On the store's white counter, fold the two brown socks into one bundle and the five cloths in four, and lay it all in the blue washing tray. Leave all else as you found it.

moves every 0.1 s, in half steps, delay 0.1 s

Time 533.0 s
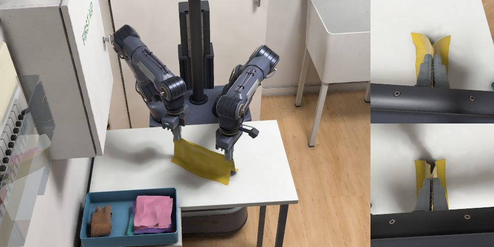C540 R481786570500600500553500585002e437718634 L527786541500600500447500415002e563733612

R492458486 L494458488
R496474492 L498474494
hold
hold
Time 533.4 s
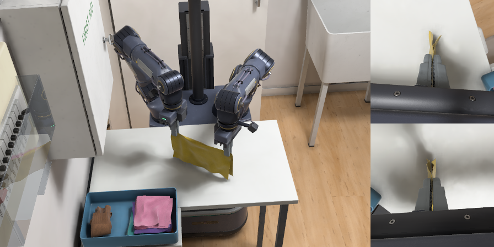C540 R480779567500600501552499585002e437718633 L526779539500600500448500415002e558735609

hold
hold
hold
hold
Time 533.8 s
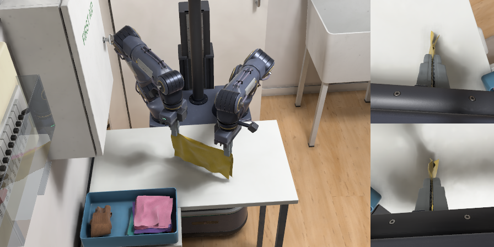C540 R480779567500600500552500585002e438718633 L526779539500600500448500415002e558735609

hold
hold
hold
hold
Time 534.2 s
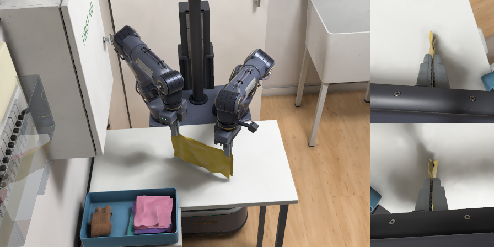C540 R480779567500600500552500585002e437718633 L526779539500600500448500415002e558735609

hold
R504508508494500504500 L504508506496500504500
R506520514490500506500 L508520512490500506500
R509526520488498508500 L509526518488500508500
R509528520488498508500 L509528520488500508500
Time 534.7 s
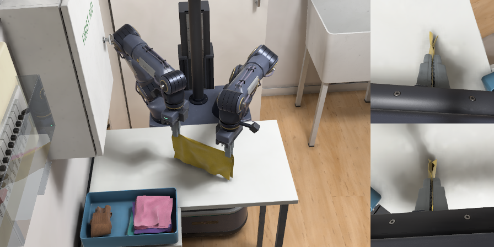C540 R481782569497600496552505585002e437718635 L527782540498600495448495415002e562732612

R513528522486500508500 L513528522486500510500
R515526527486500508500 L515526525486500510500
R517526531486500510500 L517526529486500510500
R517526531486500510500 L517526531486500510500
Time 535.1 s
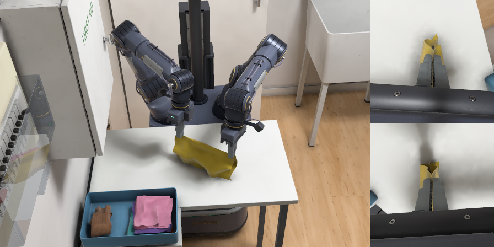C540 R484788573491599486551517584002e437716639 L530788545491599485448483416002e571727621

R519528531484500509500 L519526533484500509500
R517526531484500509500 L519526533484500509500
R515526531486500508500 L517526531486500510500
R517528529486500508500 L515526529486500510500
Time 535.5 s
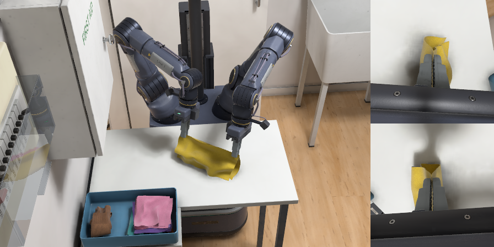C540 R487794580484595474550530582002e438715642 L534794551485595474450470419002e579723633

R517528529484500509500 L515526529484500509500
R515528529484500509500 L517526529484500509500
R513524526486500510500 L515524527486500510500
R513524524488500508500 L513522524488500508500
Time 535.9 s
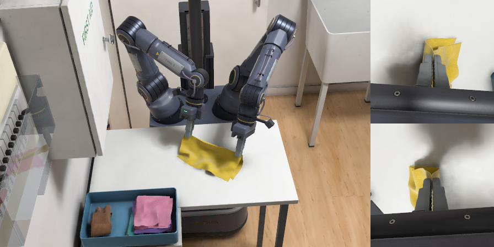C540 R491800585478591464547542577002e442714642 L537800557478591464453457423002e583720643

R513522522488500508500 L513522522488500508500
R511520522488500508500 L513520522488500508500
R511518522490500508500 L511518522490500506500
R509516520490500506500 L509516520490500506500
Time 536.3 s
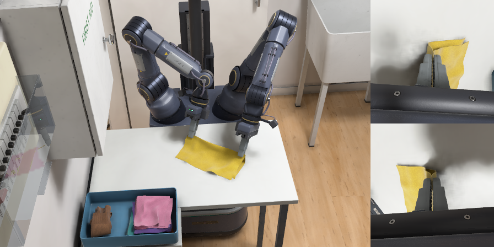C540 R494805590473586456545552573002e447714641 L540805562473586456455448427002e585719650

R507514516492500504500 L509514516492500506500
R508512514494500504500 L508512514492500504500
R504506510
R500502504498500502500 L500500504
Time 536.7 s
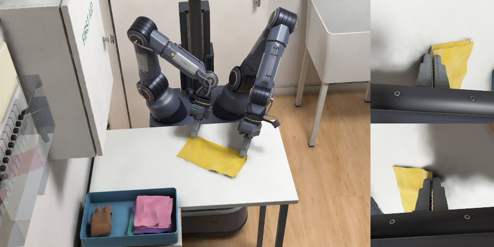C540 R496808593470582452543557570002e452714640 L542808565470582451457443430002e586718654

R498500502
hold
hold
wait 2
L496498502
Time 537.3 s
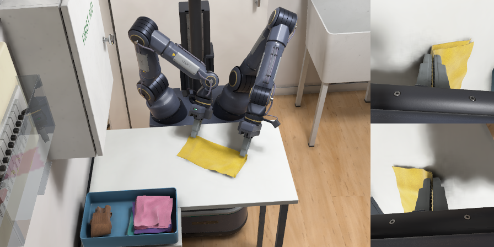C540 R496808593470582451542557570002e453714640 L542808565470582451457443430002e586718654

hold
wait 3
R500498502500500500510 L500500502500500500510
R500498502500500500505 L500498502500500500505
R500498502500500500509 L500498502500500500509
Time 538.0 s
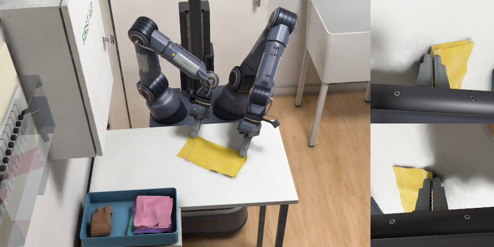C540 R496808593470582451543557570002e453714640 L542808565470582451457443430002e586718654

R500498504 L500496504
R500498504498500500506 L500496504500500500511
R500496504 L500496504
R502494506500500498500 L502494506
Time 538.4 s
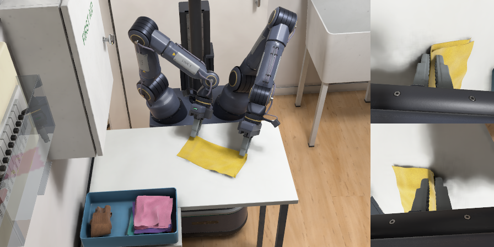C540 R496808593470582451542558570015e453714640 L542808565470582451457443430015e586718655

R504488512502500498500 L506488510502500500500
R505480516504500498500 L510480514504500498500
R507474520506500496500 L511474516504500496500
R507472520506500496504 L511472518506500496504
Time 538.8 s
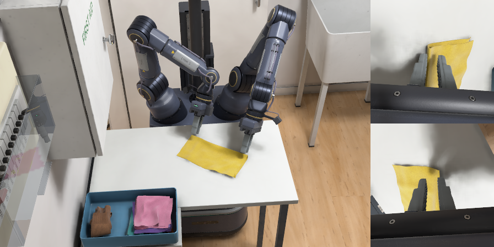C540 R497805596471583453543555571016e451714642 L544805567471583453457445429016e585717658

R505474518506500496500 L509474516506500496500
R504482514 L508482512504500496500
R502492508502500498500 L502490506
hold
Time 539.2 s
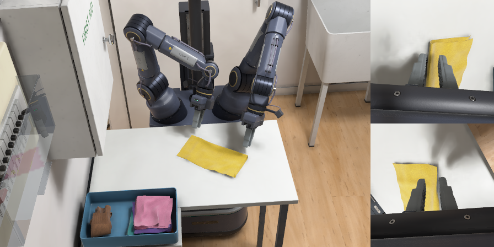C540 R498800599473586456544552573020e448713644 L546801570473586456455448427020e584716663

hold
hold
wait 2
R494496488504492500500 L500498506504492500500
R491494476508482498504 L498496512510482498504
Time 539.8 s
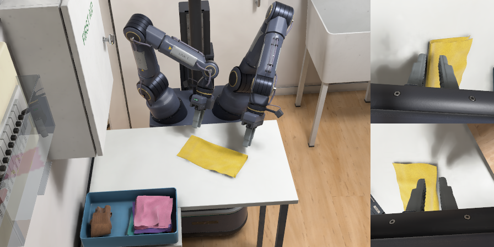C540 R499800599473586456545551573020e448713644 L546800570473586456455448427020e584716663

R487492468512476494500 L495492516512476496500
R485492465512474494500 L495490518512474496500
R485492461512472494500 L495490518514472496500
R485492459512468494500 L495492518514470494500
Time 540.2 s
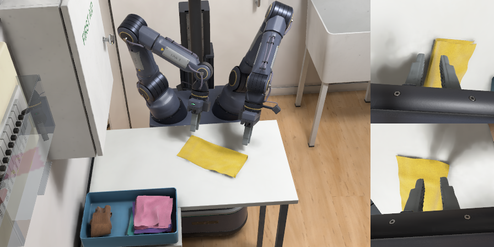C540 R496799592482590460533544583024e442714645 L545799573482589459467455417024e583716663

R485492457512468494500 L495492518512468494500
R487492460510468496506 L495492518512466498507
R491494462510468498500 L495494518512468500500
R495496464510468498500 L493498516510470502500
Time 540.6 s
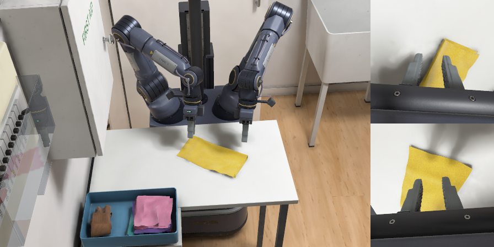C540 R494798583495594465514535593030e437714645 L544798576493593465487465407031e583716662

R499498466508470500500 L492498512510472504500
R503498468508470502504 L490498512510472506503
R507500468510470502500 L484500511510472508500
R509500468510470500500 L480500509510472506500
